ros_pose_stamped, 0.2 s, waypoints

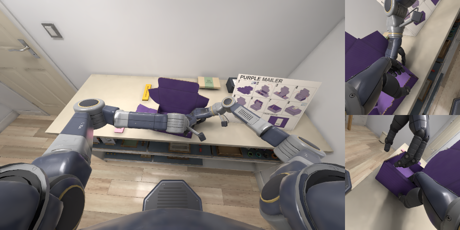R 495 -138 28, 1 24 -97, 7 97 24, 5, tips 17 43 121, 21 64 126, 4 62 125, -12 61 121, -28 61 109. L 409 -89 95, -1 0 -100, -81 58 0, 45, tips 15 -17 124, 21 -77 125, 4 -77 125, -12 -77 122, -28 -79 109. Base. Head 0 54. Camera 107 -1 654, 59 0 -81, 0 -100 0
right_pose: {position: {x: 0.4951, y: -0.1380, z: 0.0279}, orientation: {x: 0.033, y: 0.992, z: 0.120, w: 0.001}}
right_gripper: {position: 0.0053}
right_thumb: {thumb_x: 0.0167, thumb_y: 0.0428, thumb_z: 0.1207}
right_index: {index_x: 0.0209, index_y: 0.0640, index_z: 0.1257}
right_middle: {middle_x: 0.0040, middle_y: 0.0624, middle_z: 0.1253}
right_ring: {ring_x: -0.0124, ring_y: 0.0610, ring_z: 0.1205}
right_little: {little_x: -0.0279, little_y: 0.0605, little_z: 0.1088}
left_pose: {position: {x: 0.4086, y: -0.0894, z: 0.0948}, orientation: {x: 0.456, y: -0.890, z: -0.001, w: 0.003}}
left_gripper: {position: 0.0448}
left_thumb: {thumb_x: 0.0151, thumb_y: -0.0168, thumb_z: 0.1242}
left_index: {index_x: 0.0210, index_y: -0.0765, index_z: 0.1253}
left_middle: {middle_x: 0.0042, middle_y: -0.0766, middle_z: 0.1254}
left_ring: {ring_x: -0.0122, ring_y: -0.0770, ring_z: 0.1215}
left_little: {little_x: -0.0276, little_y: -0.0790, little_z: 0.1092}
base: {forward: 0.0000, left: 0.0000, turn_left: 0.000}
head: {pan: 0.000, tilt: 0.941}

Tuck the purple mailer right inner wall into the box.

right_pose: {position: {x: 0.4950, y: -0.1383, z: 0.0281}, orientation: {x: 0.033, y: 0.995, z: 0.096, w: 0.001}}
right_gripper: {position: 0.0000}
right_thumb: {thumb_x: 0.0168, thumb_y: 0.0526, thumb_z: 0.1167}
right_index: {index_x: 0.0203, index_y: 0.0514, index_z: 0.1218}
right_middle: {middle_x: 0.0041, middle_y: 0.0595, middle_z: 0.1243}
right_ring: {ring_x: -0.0121, ring_y: 0.0610, ring_z: 0.1206}
right_little: {little_x: -0.0279, little_y: 0.0604, little_z: 0.1088}
left_pose: {position: {x: 0.4087, y: -0.0890, z: 0.0846}, orientation: {x: 0.457, y: -0.890, z: -0.001, w: 0.003}}
left_gripper: {position: 0.0452}
left_thumb: {thumb_x: 0.0152, thumb_y: -0.0164, thumb_z: 0.1242}
left_index: {index_x: 0.0209, index_y: -0.0764, index_z: 0.1253}
left_middle: {middle_x: 0.0043, middle_y: -0.0764, middle_z: 0.1254}
left_ring: {ring_x: -0.0122, ring_y: -0.0772, ring_z: 0.1216}
left_little: {little_x: -0.0276, little_y: -0.0789, little_z: 0.1092}
head: {pan: 0.001, tilt: 0.939}
